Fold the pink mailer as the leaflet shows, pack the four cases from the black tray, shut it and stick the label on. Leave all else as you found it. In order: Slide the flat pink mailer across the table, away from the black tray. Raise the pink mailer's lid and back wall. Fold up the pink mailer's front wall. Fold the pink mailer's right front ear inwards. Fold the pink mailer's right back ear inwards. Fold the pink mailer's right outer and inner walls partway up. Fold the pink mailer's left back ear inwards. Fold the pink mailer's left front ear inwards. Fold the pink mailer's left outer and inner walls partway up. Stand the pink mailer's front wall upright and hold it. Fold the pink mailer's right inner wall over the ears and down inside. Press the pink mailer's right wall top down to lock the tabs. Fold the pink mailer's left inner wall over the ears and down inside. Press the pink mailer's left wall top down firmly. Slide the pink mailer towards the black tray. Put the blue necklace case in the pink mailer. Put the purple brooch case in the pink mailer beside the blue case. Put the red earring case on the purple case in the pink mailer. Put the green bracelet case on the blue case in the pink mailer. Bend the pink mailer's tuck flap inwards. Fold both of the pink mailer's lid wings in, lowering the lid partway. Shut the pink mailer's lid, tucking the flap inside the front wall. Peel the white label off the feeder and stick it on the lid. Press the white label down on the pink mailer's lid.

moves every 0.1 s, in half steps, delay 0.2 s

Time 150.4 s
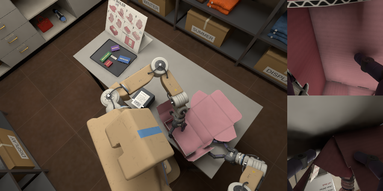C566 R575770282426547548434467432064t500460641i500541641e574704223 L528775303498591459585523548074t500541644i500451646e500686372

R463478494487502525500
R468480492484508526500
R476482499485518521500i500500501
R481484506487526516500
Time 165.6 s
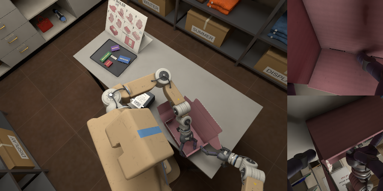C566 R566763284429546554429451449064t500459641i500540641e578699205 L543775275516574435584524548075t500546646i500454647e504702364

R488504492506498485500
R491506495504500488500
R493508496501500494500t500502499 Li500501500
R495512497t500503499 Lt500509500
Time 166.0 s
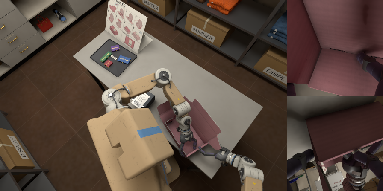C566 R564764284432551553427461444066t500457641i500540641e578697204 L543775275516574435584524548075t500546646i500454647e504702364

R496516498
R496518498498500499500t500504500i500499501
R496522495
Ri500496502
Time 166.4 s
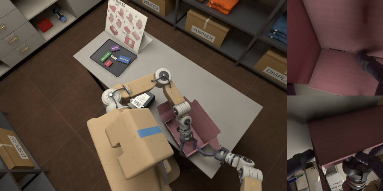C566 R564765284433551553426463443067t500459640i500543640e578697204 L543775275516574435584524548075t500546646i500454647e504702364

hold
Ri500494502
Ri500493502
Ri500492503
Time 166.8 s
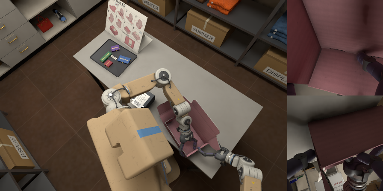C566 R564766284432551553427461444068t500460641i500544640e578697205 L543775275516574435584524548075t500546646i500454647e504702364

Rt500496506i500497509 Lt500511500i500499500
R496506495t500494507i500498509
R498496495501502498500t500493507i500499509
R505488498498504508500t500497502
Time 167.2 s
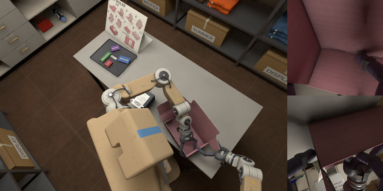C566 R564766284432551553427461444071t500458644i500545644e578697205 L543775275516574435584524548076t500546646i500454647e504702364

R511482501495506518500t500500499i500494499
R514484498492522516500t500511497i500482495 Lt500512500
R516488490486538509500t500522496i500467490e496502437 Li500499500
R511492479481546502500t500498500i500508499
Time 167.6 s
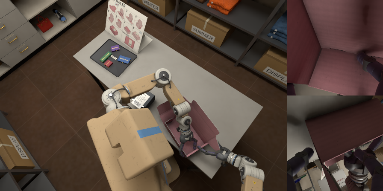C566 R565763284430547554428453449070t500454647i500541649e578698205 L543775275516574435584524548076t500546646i500453647e504702364

R499492470479546498500i500518501
R479490458472536493500t500485501
R463484449469520486500t500494500 L497512501t500513500
R456482450474500476500 L496504503
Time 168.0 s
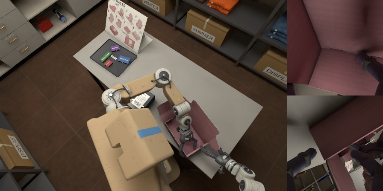C566 R567762279450556566417447482066t500457646i500539647e576697188 L543775275516574435584524548077t500546646i500452647e504702364

R455482457484484469500 L495492504
R464480470495472466500 L494466508t500511500
R472478481503466463500 L488436510498502504500t500505500
R478480486505468469500 L485414512501502503500t500494500e495434518
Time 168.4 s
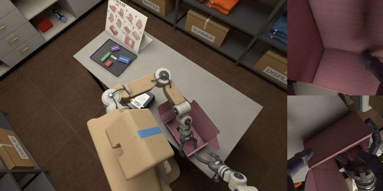C566 R559759269462573556408462488076t500453646i500546647e573690178 L543774275515574435584525548087t500556646i500452647e504701365

R483484489504474475500 L484404519505502503500t500490500
R486486493503478477500 L482416543510504498500t500491500
R485486499502478479500 L483436568512504495500
R481484506500478478500 L482452587513502489500
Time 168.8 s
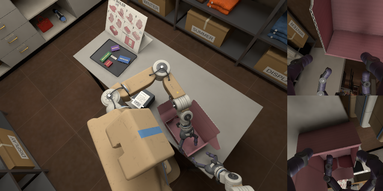C566 R555756265468580551407484467076t500453646i500546647e572685177 L540756279514576436585525547083t500551646i500452647e503688368

R479484514496482478500 L482466596514500487500t500499500
R479484527489488481500e515460562 L480472600509500487500
R480482544484492483500 L475476602502498488500
R479486554481496485500 L468482601491494486500
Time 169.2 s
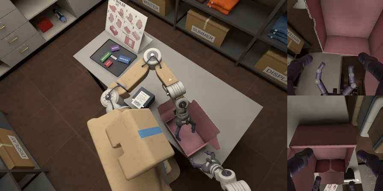C566 R552753267474585546411498454076t500453646i500546647e573681180 L537746298520580444586513549080t500548646i500452647e493678379

R479490559480498487500 L465486599485492486500e378520575
R479500559479500489500 L462490600482490486500
R480510557480500490500 L463490598481490488500
R484520553485500490500 L461498597488494494500
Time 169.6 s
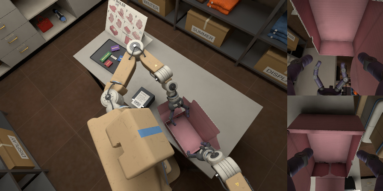C566 R549751278482593532413500451076t500453646i500546647e576671202 L531743319531573439585507552079t500548646i500452647e471679395

R488528545487500491500 L460504594
R488538537488502492500 L461508593
R488546528492500494500 L462510591
R492550520495500497500 L460512590
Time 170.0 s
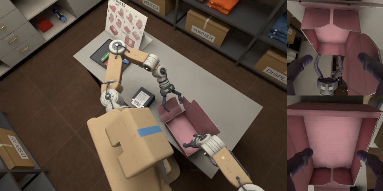C566 R545757290489597520413500451076t500453646i500546647e572669225 L522743341537567435583508555079t500548646i500452647e446684402

R493554514496500498500 L461518584
R493556510497500496500 L472544562e486508502
R494552508 L485576533e511512501
R496540503 L496594512
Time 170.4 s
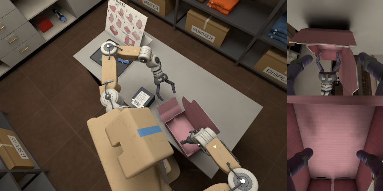C566 R544769294491598516413500451076t500453646i500546647e569676237 L514747360537567435583508555079t500548646i500452647e433686402

R498528499 L500598496
R499522497 L515582467
R499520497 L525564448
R500516496 L520532461
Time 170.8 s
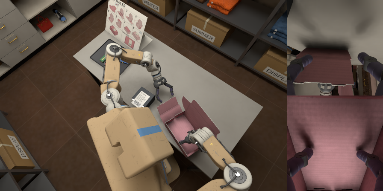C566 R543777295492598515413500451076t500453646i500546646e568682241 L514767362536567435583508554079t500548646i500452647e437691402

L509510482
L502498496
hold
Ri500499502
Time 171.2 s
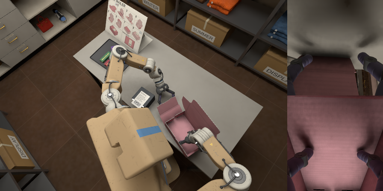C566 R543778295491598516413500451076t500453646i500546645e569683241 L517774355536567435583508555079t500548646i500452647e443695402

hold
L500496496t500496499i500505498
Ri500499503 L503492490499498502500
L514494473495498504500i500506497
L529502448489502503500t500496496i500504496
L536502435482500504500t500496500i500505500
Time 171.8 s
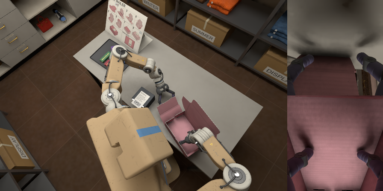C566 R543777295491598515413500451076t500454646i500547646e569683241 L518774355536567436583509555073t500545645i500456645e444695402

L532492438476492508500t500490499i500512499
L527482448470490509500t500498499i500502499
L526476455469496509500t500495498i500507498
Ri500499502 L520478465472498510500t500493497i500510497
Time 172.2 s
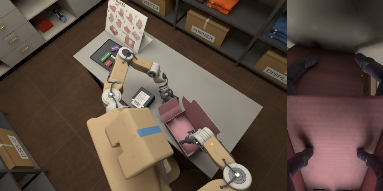C566 R543777295491598515413499451076t500454646i500546646e569683241 L524774343535560428581519555061t500540644i500462643e452700401

L511480479478494516500e518506496
L505482487485490521500t500506499i500490500
L501482489485488524500i500484501
L499484488485488524500i500480501
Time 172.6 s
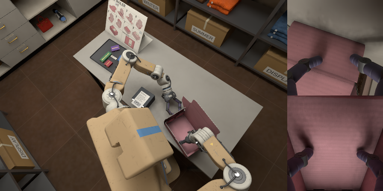C566 R543777295491598515413499451076t500453646i500546647e569683241 L528769336532548418577537552042t500532641i500473640e456703400

L499484488485488524500t500503500i500486500
L503478486489488526500i500487500
L506480480496484529500i500489501
L506484480503480529500
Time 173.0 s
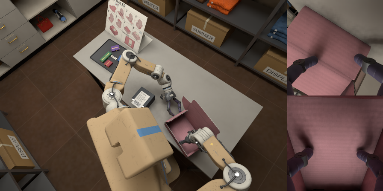C566 R543777295491598515413499451076t500453646i500546647e569683241 L528766334531545416563556553063t500541641i500461640e456704400

L504490484509478522500i500498501
L501494485511478519500i500501501
L501496485511476517500i500503501
L504498484515478514500i500505501
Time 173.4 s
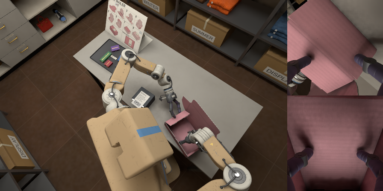C566 R543777295491598515413499451076t500453646i500546647e569683241 L529763331533551420544567561073t500541641i500451641e456702400

L506502485520480513500i500506501
L505506487521482511500i500507501
L504508488522482509500i500508501
L504510488524484510500i500508501
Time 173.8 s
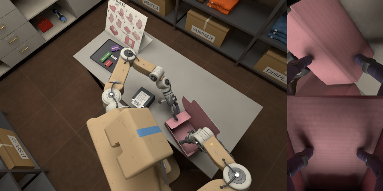C566 R543777295491598515413499451076t500453646i500546647e569683241 L530763329538562432526564572071t500541641i500453641e456700400

L502514488528488512500i500508500e555480485
L503516490528492507500e553482485
L503516495525498499500i500506499e541490485
L503516499528504494500
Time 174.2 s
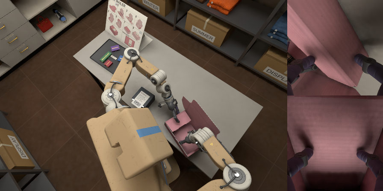C566 R543777295491598515413499451076t500453646i500546647e569683241 L531766327540575448512552584066t500541641i500459642e464697399

L502516501532508490500
Rt500501500 L502512501533514492500
L504508502527516496500i500503500
L504506502522518500500i500502500
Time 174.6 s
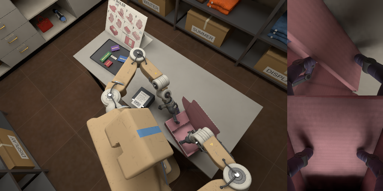C566 R543777295491598515413499451076t500453646i500546647e568683241 L531770327542583463515534593063t500541641i500461641e472695396

L503506504521518502500i500501500
L501504503520514501500
Li500501500
Ri500499501
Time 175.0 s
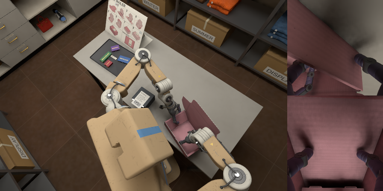C566 R543777295490598515413499451076t500453646i500546647e568683241 L532772329539588473528517595062t500541641i500462641e479692392

Li500500501
hold
L497500501500494504500
L495500504501482512500
Ri500499502 L493500505503472515500i500501500
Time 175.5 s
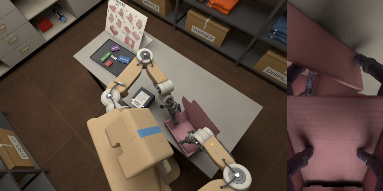C566 R543777295491598515413499451076t500453646i500546646e568683241 L532772329538589476530512594063t500541641i500461641e481691390

Rt500500501 L489500503504470518500
L487502503504470518500
L487502503504470518500i500503499
L487500503504470518500e531480471
